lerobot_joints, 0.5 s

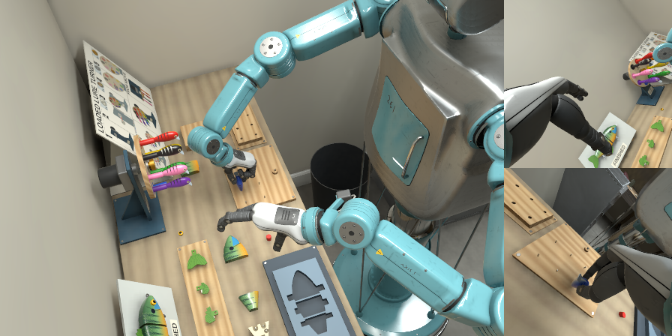R joints 78 12 -106 44 -71 91 30, 480 -177 63, 15 0 -99, -99 -1 -15, 5, tips 15 31 124, 16 58 125, 7 43 72. L joints 58 58 -46 119 51 -48 29, 535 186 362, 45 -25 -86, -74 43 -51, 96, tips 15 12 123, 21 -106 124, 4 -106 125. Torso joints 430. Base. Camera 622 674 1182, -13 -61 -78, -95 30 -8
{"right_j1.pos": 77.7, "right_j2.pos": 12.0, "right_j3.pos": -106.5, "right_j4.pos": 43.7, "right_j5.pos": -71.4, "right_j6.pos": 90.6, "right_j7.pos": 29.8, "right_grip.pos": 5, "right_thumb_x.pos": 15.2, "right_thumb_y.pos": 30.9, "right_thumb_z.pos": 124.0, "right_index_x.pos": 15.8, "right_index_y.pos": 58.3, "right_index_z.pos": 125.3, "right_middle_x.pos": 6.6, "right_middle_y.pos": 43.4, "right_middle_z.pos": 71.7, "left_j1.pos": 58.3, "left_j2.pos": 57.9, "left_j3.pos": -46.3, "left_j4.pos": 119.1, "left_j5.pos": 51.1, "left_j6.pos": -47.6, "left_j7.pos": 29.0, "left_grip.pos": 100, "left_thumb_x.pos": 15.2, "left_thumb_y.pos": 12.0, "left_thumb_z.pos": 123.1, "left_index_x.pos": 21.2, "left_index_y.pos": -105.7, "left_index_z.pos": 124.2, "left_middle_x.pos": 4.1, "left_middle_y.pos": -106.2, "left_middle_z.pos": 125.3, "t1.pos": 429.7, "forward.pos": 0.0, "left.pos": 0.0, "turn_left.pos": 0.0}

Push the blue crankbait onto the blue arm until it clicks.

{"right_j1.pos": 82.5, "right_j2.pos": 19.9, "right_j3.pos": -104.8, "right_j4.pos": 58.7, "right_j5.pos": -71.4, "right_j6.pos": 86.2, "right_j7.pos": 40.7, "right_grip.pos": 0, "right_thumb_x.pos": 16.2, "right_thumb_y.pos": 44.9, "right_thumb_z.pos": 120.0, "right_index_x.pos": 17.8, "right_index_y.pos": 45.0, "right_index_z.pos": 120.5, "right_middle_x.pos": 6.7, "right_middle_y.pos": 43.5, "right_middle_z.pos": 66.1, "left_j1.pos": 58.3, "left_j2.pos": 57.9, "left_j3.pos": -46.3, "left_j4.pos": 119.2, "left_j5.pos": 51.1, "left_j6.pos": -47.6, "left_j7.pos": 29.1, "left_grip.pos": 100, "left_thumb_x.pos": 15.2, "left_thumb_y.pos": 12.0, "left_thumb_z.pos": 123.1, "left_index_x.pos": 21.2, "left_index_y.pos": -105.7, "left_index_z.pos": 124.2, "left_middle_x.pos": 4.1, "left_middle_y.pos": -106.2, "left_middle_z.pos": 125.3, "t1.pos": 429.7, "forward.pos": 0.1, "left.pos": 0.0, "turn_left.pos": 0.0}
